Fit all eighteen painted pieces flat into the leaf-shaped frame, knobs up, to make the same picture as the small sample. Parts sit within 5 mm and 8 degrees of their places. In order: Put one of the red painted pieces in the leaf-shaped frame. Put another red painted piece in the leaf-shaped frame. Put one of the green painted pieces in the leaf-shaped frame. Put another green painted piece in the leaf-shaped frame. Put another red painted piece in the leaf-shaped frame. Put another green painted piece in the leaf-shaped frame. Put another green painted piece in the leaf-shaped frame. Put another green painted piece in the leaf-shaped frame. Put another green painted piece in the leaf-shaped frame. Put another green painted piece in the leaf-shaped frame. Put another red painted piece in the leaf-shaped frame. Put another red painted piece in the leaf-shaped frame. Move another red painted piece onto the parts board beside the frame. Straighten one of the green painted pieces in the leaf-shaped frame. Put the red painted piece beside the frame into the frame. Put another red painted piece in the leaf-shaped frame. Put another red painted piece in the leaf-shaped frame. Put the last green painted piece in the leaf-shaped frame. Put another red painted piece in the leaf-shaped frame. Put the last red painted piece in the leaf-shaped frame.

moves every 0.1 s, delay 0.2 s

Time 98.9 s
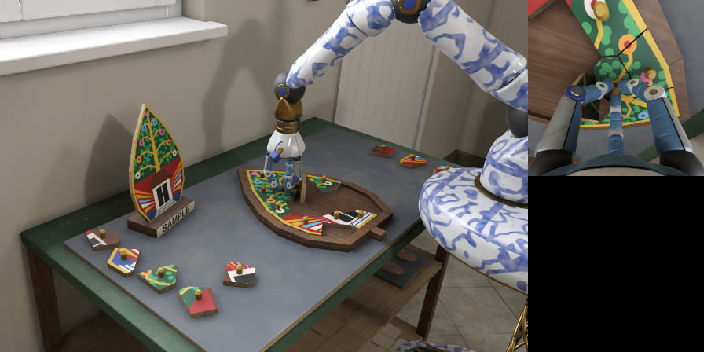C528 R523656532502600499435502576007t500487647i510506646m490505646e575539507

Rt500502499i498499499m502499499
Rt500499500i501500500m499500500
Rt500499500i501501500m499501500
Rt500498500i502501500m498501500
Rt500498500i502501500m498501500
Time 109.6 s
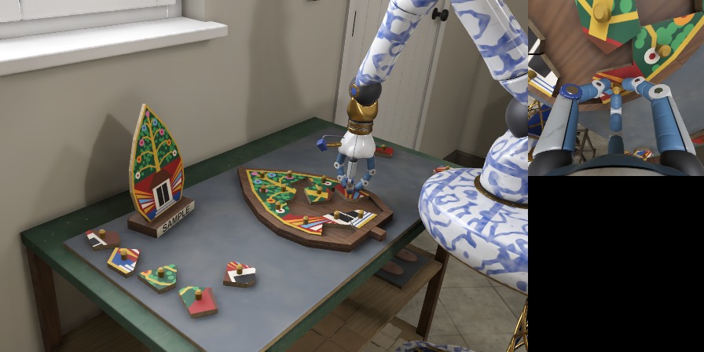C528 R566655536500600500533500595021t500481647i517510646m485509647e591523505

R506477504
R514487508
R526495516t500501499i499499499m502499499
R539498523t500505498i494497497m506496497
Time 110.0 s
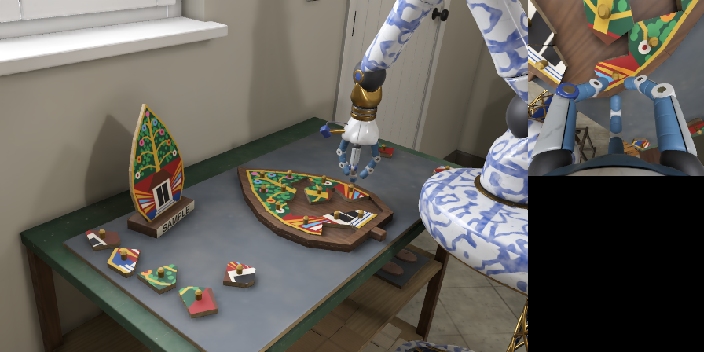C528 R567647536500600500533500595027t500479647i519511646m482511647e596518502

R549499529t500501500i499500500m501499500
R552500530t500503499i496498499m504498498
R552500531t500505498i494496497m506496497
R553500531t500499501i501500501m498501501
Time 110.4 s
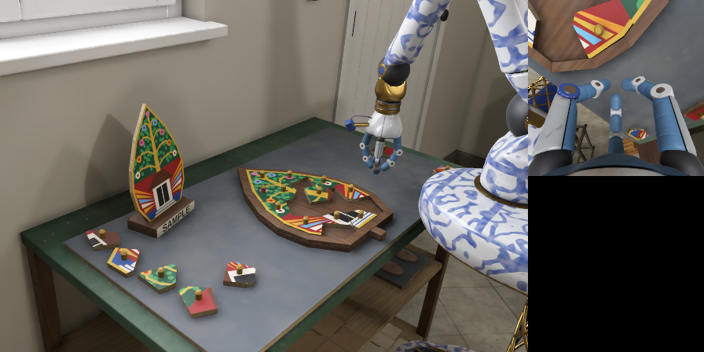C528 R586646547499600500533500595020t500482646i516510645m485509645e604515508

R553500530t500499501i501500501m500500501e516500521
R553500531t500496502i504502503m495503503e516502521
R552500531
R552500531
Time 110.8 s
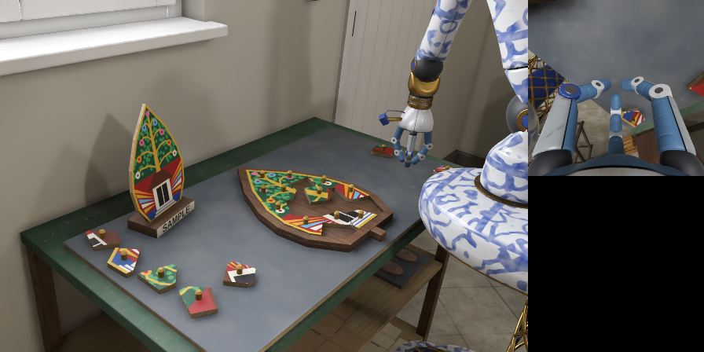C528 R609646560499600500533500595018t500482646i515508645m486508645e613514518

R551501530i501501500
R549502529
R540506523
R526512515
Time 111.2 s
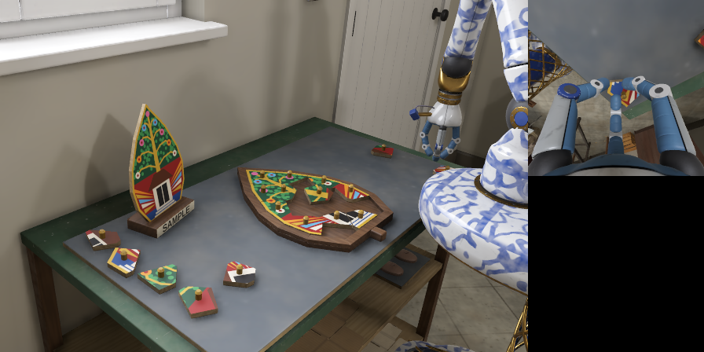C528 R631646573500600500533500595022t500481646i517509647m483509647e622516528

R513514508500500500500
R505511503
R501506501
R499503499
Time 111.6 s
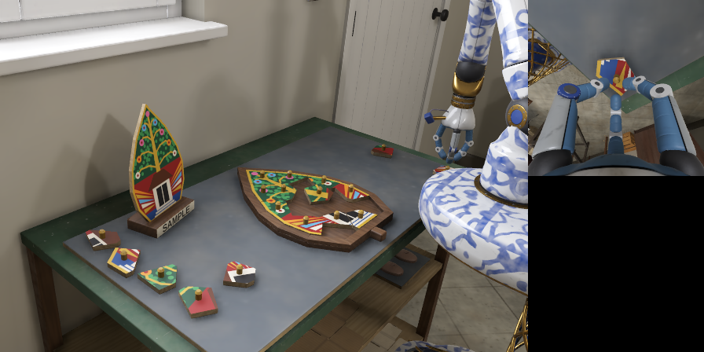C528 R642651579500600500533500595023t500481646i517510646m483509647e628520537

hold
hold
hold
R500502500
R500506500
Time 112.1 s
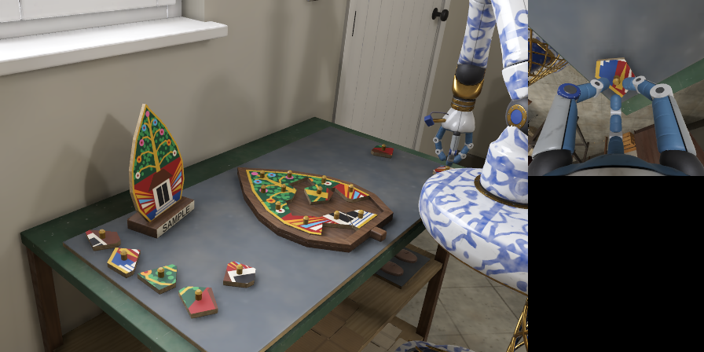C528 R642652579500600500532500595023t500481646i517510646m483509647e628521539

R500512500
R500516500t500503500i498499500m503499500
R500513500t500505500i496498500m505498500
R500508500m505497500
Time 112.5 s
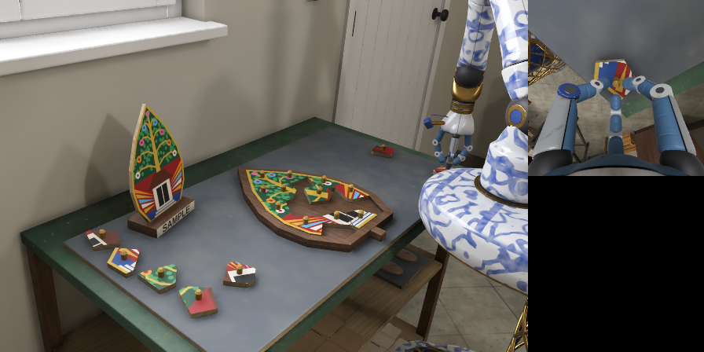C528 R642655579500600500533500595023t500481646i517510646m483509647e628522541

Rt500505500i496498500m505497500
R500501500t500505500i496497500m505497500
Rt500505500i496497500m505497500
Rt500500499i496497500m501499500
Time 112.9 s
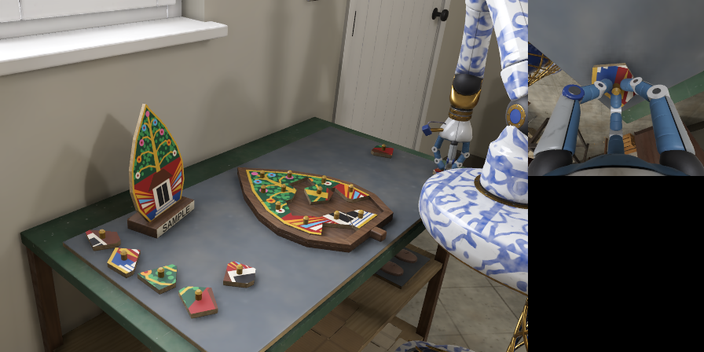C528 R642659579500600500533500595013t500486647i513508646m488507647e629525544

Rt500503498i497498498m504498497
Rt500506497i493496496m508495495
R500497500t500510496i490494494m512493493
R500491500i490494494
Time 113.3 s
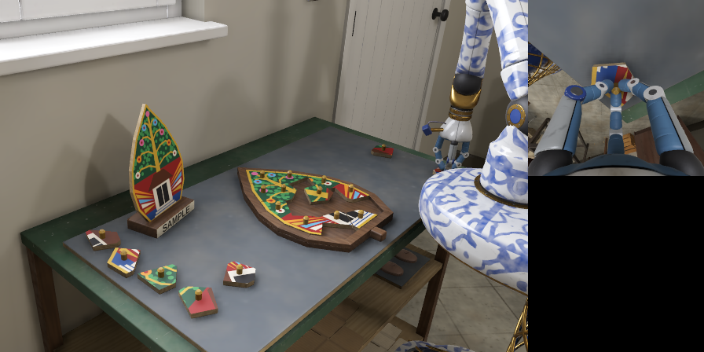C528 R642659579500600500533500595009t500487646i511506647m490506647e629525544

R500483500
R500478500i489494494
R500481500
R500488500
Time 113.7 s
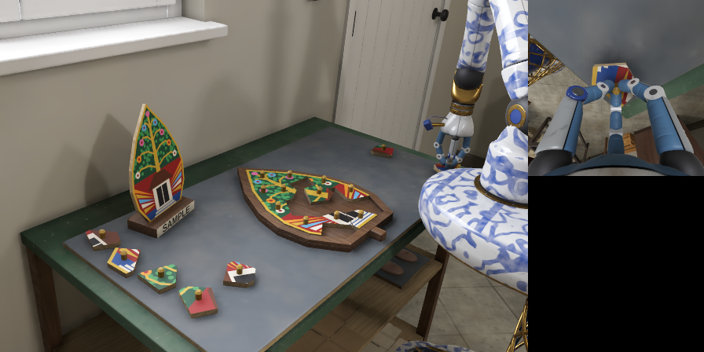C528 R642654579500600500533500595007t500489646i511506646m491506646e628523541

hold
hold
hold
R497497497500499499500
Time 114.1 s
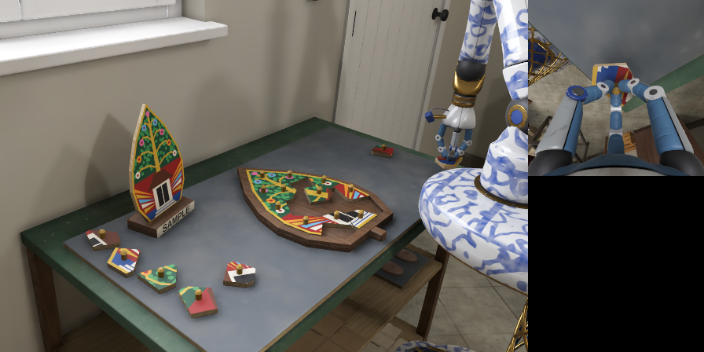C528 R642650579500600500532500595007t500489646i511506646m490506647e628520537

R491493491500496499500
R477489480500491500500
R465489469500487500500
R457492460500484500500
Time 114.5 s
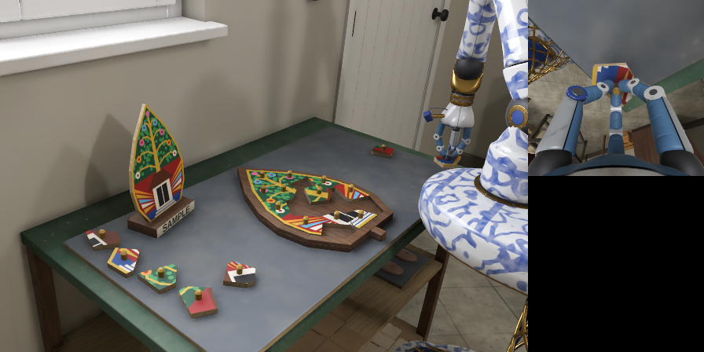C528 R639648576501600500529500596007t500489646i511506646m490506647e627518534

R453496457499481500500
R452499456499481500500
R452500456499481501500
R451499456499481501500
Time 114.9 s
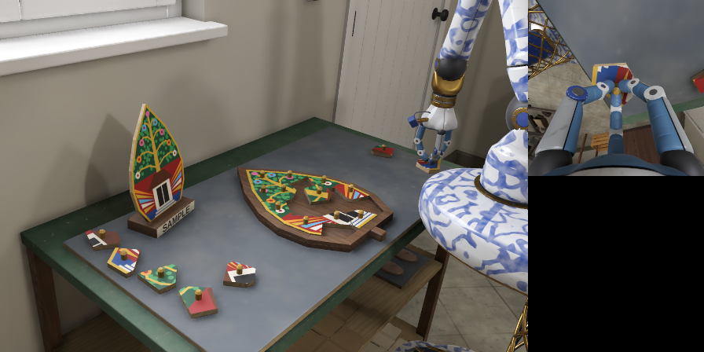C528 R622645561501600501507499600007t500489646i511506646m490506647e622512521

R451499456499481501500
R451500457500481501500
R452500456499481501500
R453500457499482500500
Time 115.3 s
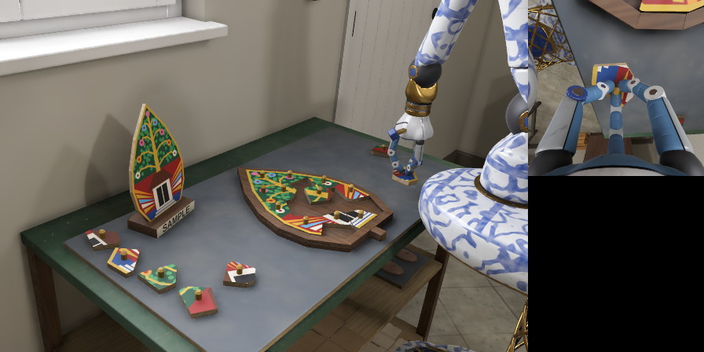C528 R598645540500600501475500597007t500489646i511506646m490506647e616510510

R455502460499483500500
R465509469499487501500
R478515481499491501500
R489515491
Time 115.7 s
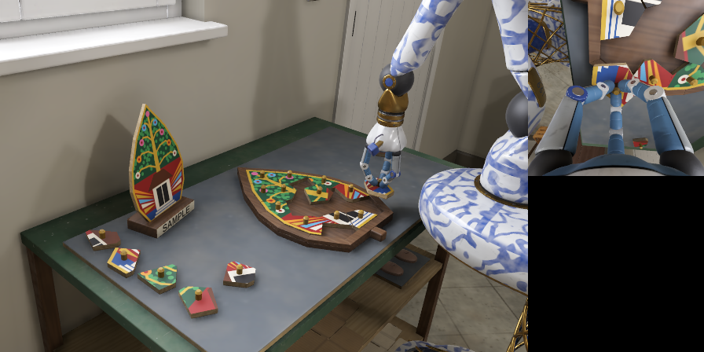C528 R578646523501600501451500587007t500489646i511506646m490506647e609511501

R496511497
R500505500
hold
hold
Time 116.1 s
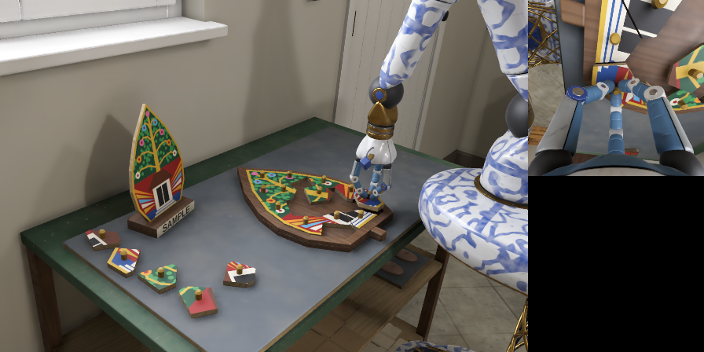C528 R574652519500600500446500584007t500489646i511506646m490506647e601515501

hold
R500501501
R500502502
R500504501
R500507500
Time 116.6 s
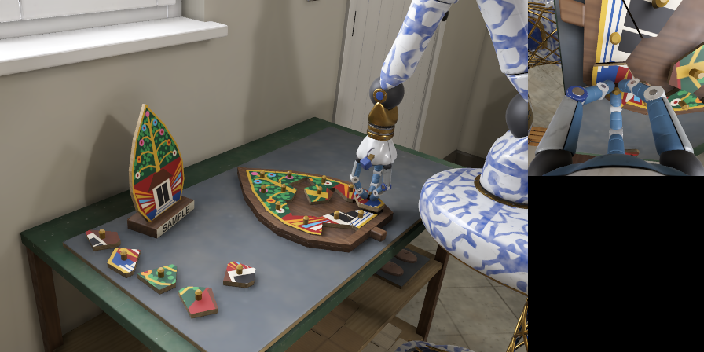C528 R574652519500600500446500584007t500489646i511506646m490506647e601515502

R500509500
R501508500
R501505500
R501503500
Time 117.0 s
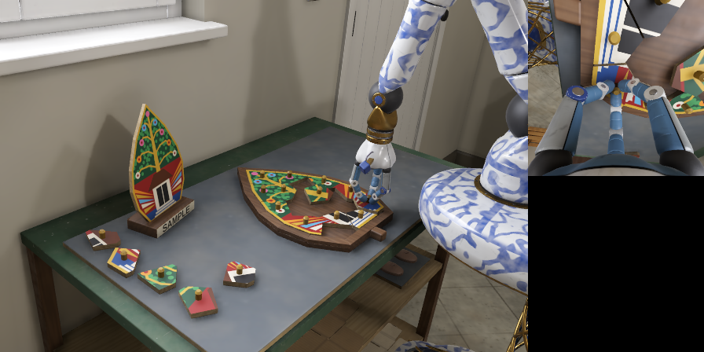C528 R574655520500600500446500584007t500489646i511506646m490506647e598517503

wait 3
Rt500504498i495496497m505497497
Rt500499500i499500500m501500500
R500499500i501501500m499500500
Rt500499500i501501500m499501500
Rt500498500i502501500m498501500
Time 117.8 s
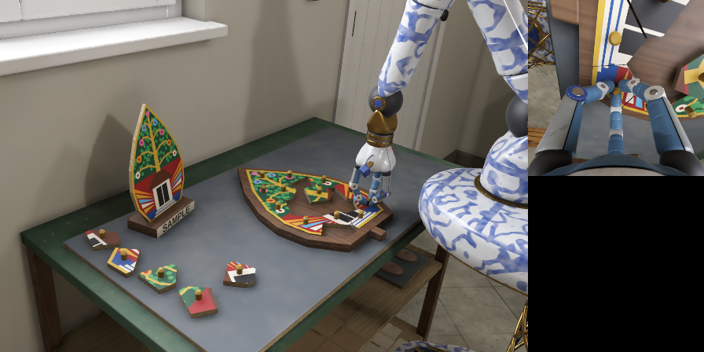C528 R574656520500600500446500584008t500488647i511506647m490506647e597518504

Rt500497500i502501500m498501500
Ri502501500m498501500
Rt500498500m498501500
hold
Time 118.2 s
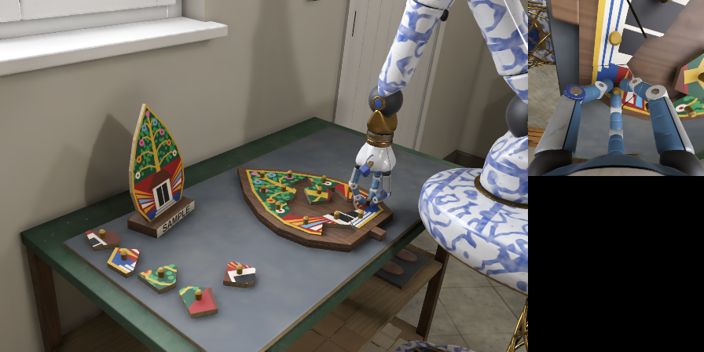C528 R574656520500600500446500584013t500486647i513508647m488507647e597518504

hold
R500497500t500495500i504502500m496503500
R500491500m495503500
R501483501i504502500
R500476502
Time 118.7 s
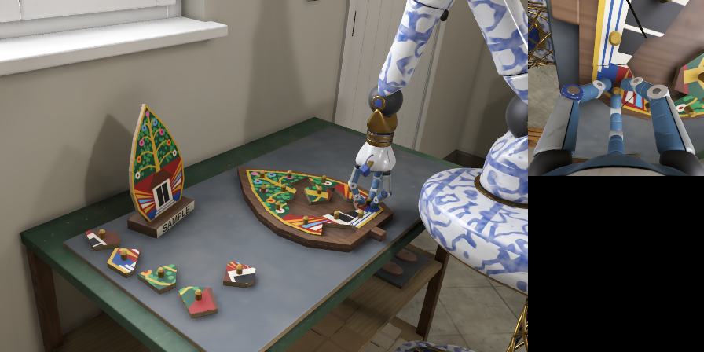C528 R574656520500600500446500584018t500483647i515509647m486508647e598517504

R502478509
R506488521
R510496537t500503499i496498499m504498499
R515499550t500506498i492495497m508495497
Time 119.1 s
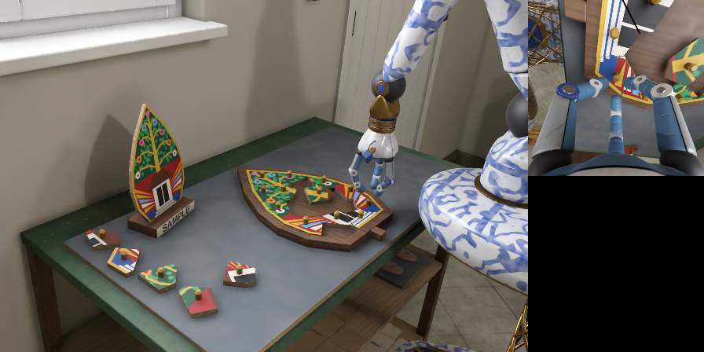C528 R575647521500600500446500584026t500479647i518511647m482511647e605512501

R517500559t500502499i498499499m503498499
R518501562t500499501i501501501m499501501
R518501563
R518500563i502501501
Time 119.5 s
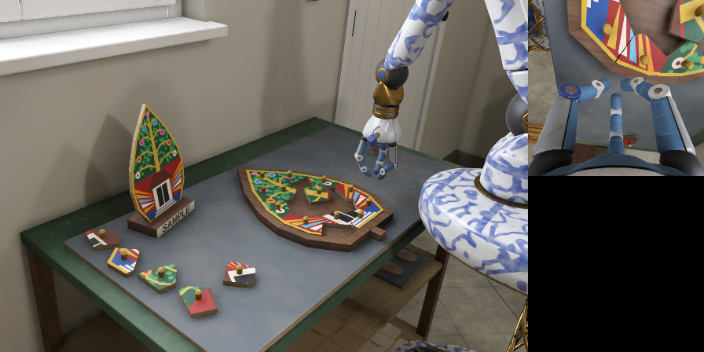C528 R581646541500600500446500584016t500483645i514508645m487508645e608514511

R519500563m499500500e502513531
R519500562e502515531
R518501562e504518532
R518501562e506520533
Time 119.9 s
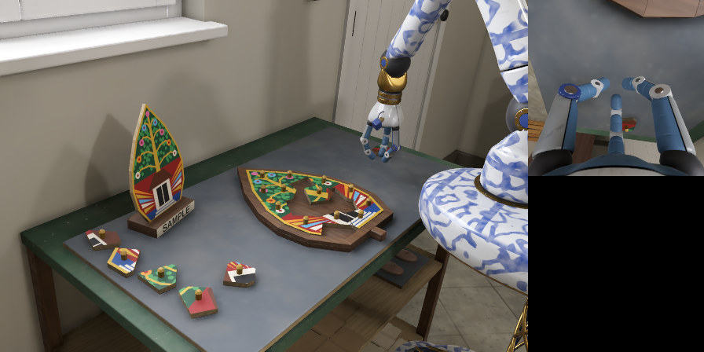C528 R590646568500600500446500584022t500481647i516510647m484510647e610519525

R517501561e506522532
R517501560e506524532
R514505550e505524528
R510511535e503521522
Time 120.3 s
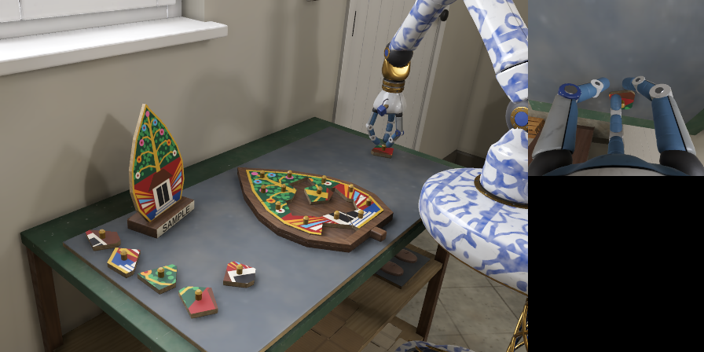C528 R598646595500600500446501584022t500481647i517510647m484509647e613527540

R505513519501500501500e501515514
R501510507e500508507
R500506501
hold
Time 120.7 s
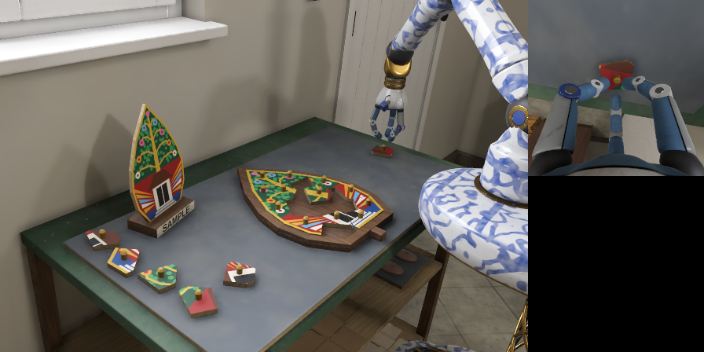C528 R603650611500600500446500584022t500481647i517510647m484509647e614537550

hold
hold
hold
R500503500
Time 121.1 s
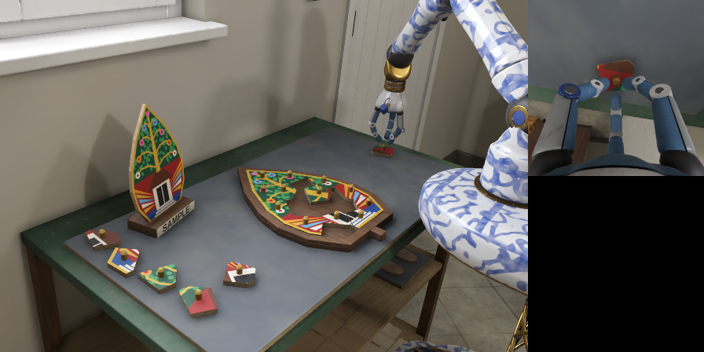C528 R603651612500600500446500584022t500481647i517510647m484509647e614537551

R500507500
R499512500
R499515500t500504500i498498500m503499500
R500513500t500506500i496497500m504497500
R501509500t500506500i496497500m504497500
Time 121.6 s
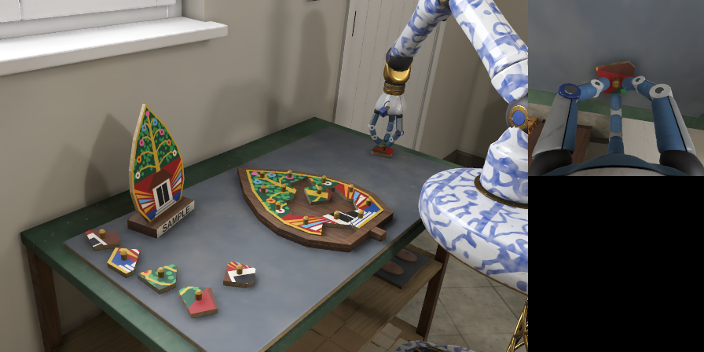C528 R603654612500600500446500584022t500481647i517510647m484509647e614539552

Rt500506500i495498500m505497500
R500501500t500506500i495498500m505497500
Rt500506500i495498500m505497500
Rt500503498i497498498m503498498
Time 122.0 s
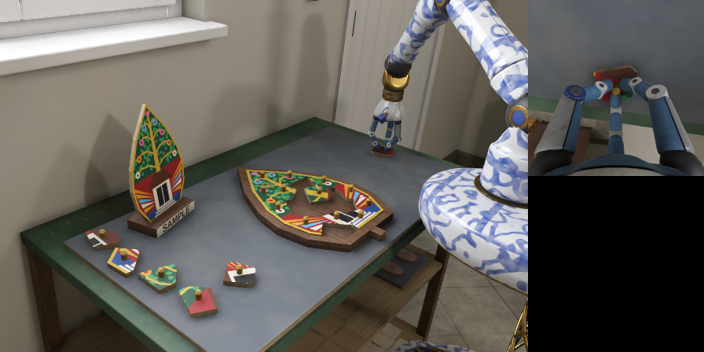C528 R603658612500600500446500584012t500487647i513507647m488507647e614541553

Rt500505496i493496495m507496495
R500501500t500509495i489494493m511494493
R500497500t500509495i489494493m512494493
R500491500m511494494
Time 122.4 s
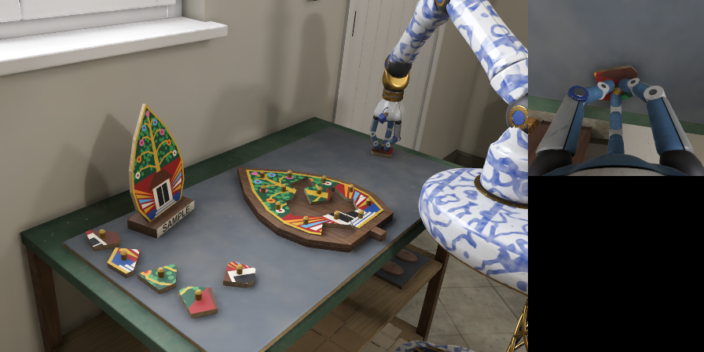C528 R603658612500600500446500584008t500489647i511506647m489506647e614541553

R500483500
R500478500
R500481500
R500488500
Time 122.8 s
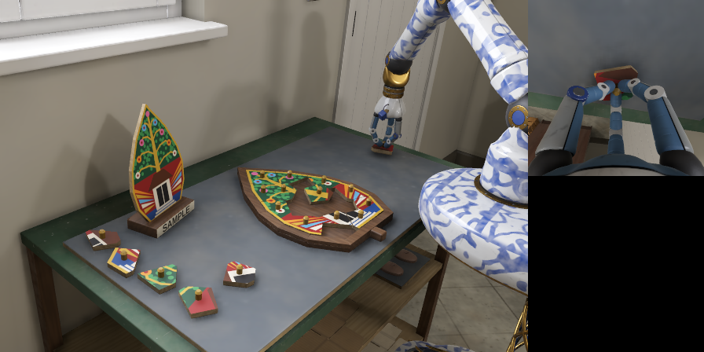C528 R603655612500600500446499584007t500490646i511506646m490506646e614539552

R500495500
hold
hold
R497497497500499500500
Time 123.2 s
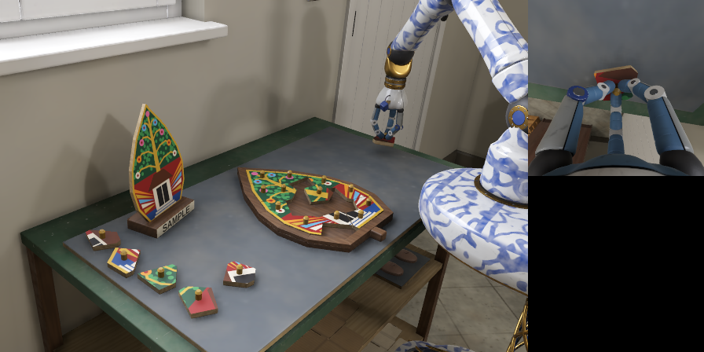C528 R603649612500600500446499584007t500490646i511506646m490506646e615536550

R494494490500497500500
R487490476500494500500
R479488463500491500500
R473491454499488499500
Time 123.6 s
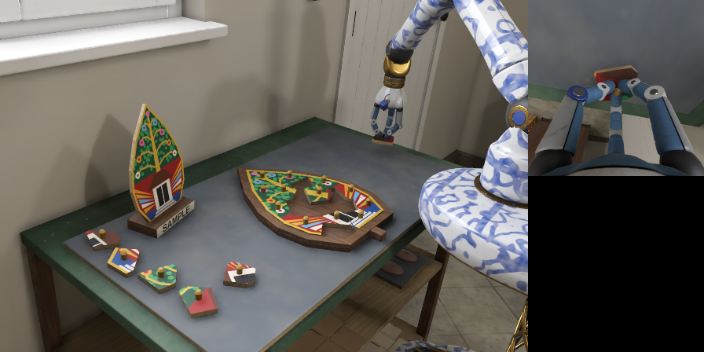C528 R601648609500600500443499583007t500490646i511506646m490506646e614535548

R470495449499487499500
R469498446499487500500
R469499445500487500500
R470500447500486500500
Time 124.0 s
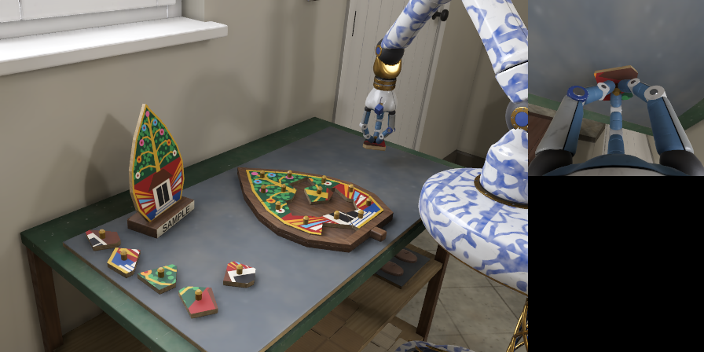C528 R591645592500600500432500573007t500490646i511506646m490506646e611526537

R469500447499486500500
R470499446499487500500
R470499446499487500500
R469499446499486500500
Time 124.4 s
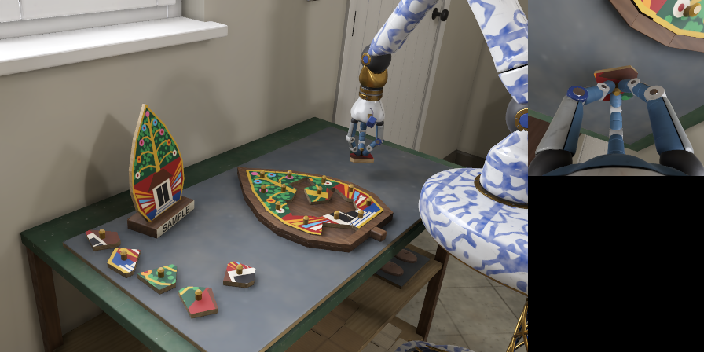C528 R575645565500600501417500555007t500490646i511506646m490506646e607520525

R470500448499487500500
R471501449499488500500
R474503454499488500500
R480509466499491500500
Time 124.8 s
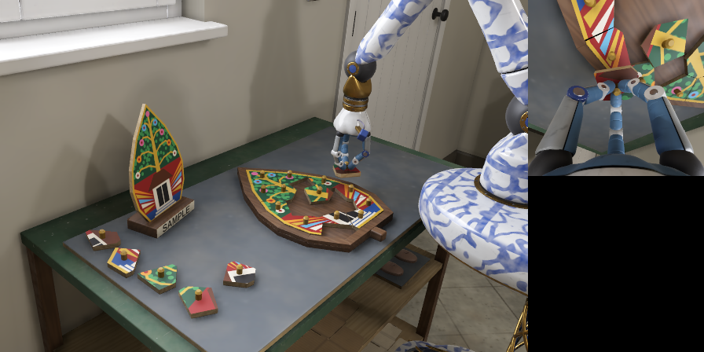C528 R562645542500600500408500538007t500490646i511506646m490506646e602518515

R488515479500495501500
R495515490
R499510497
R500505500t500508496i490494494m511493493
